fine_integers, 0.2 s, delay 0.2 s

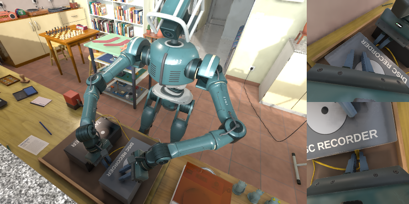R 583 -39 58, -1 40 -92, 100 2 -1, 11. L 603 60 111, 44 -60 -67, -81 -59 -1, 22. Base. Camera 802 279 767, -68 -33 -66, -48 88 5
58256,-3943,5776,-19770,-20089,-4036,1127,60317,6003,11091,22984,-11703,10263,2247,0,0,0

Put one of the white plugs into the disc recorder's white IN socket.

58391,-4017,5590,-19773,-20091,-4030,2427,60309,6024,10874,23018,-11714,10219,2247,-4,9,1
